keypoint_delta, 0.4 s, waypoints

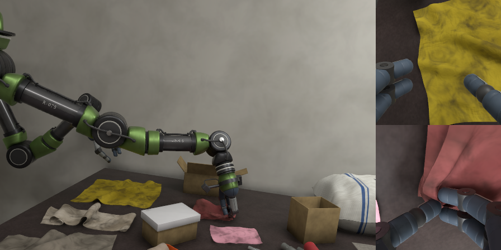R 177 426 978, 19 96 20, -27 -15 95, 0, tips 0 -6 141, 12 8 144, -12 7 143. L -275 323 1214, 62 79 -2, -24 17 -96, 54, tips 0 36 146, 12 -35 147, -12 -35 147. Camera 444, 1 14 99, 100 -8 0

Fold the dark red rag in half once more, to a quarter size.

R500500500501501495498500505t500494504i500503502m500504503 L500500500499501496501500504t500500500i500499500m500499500
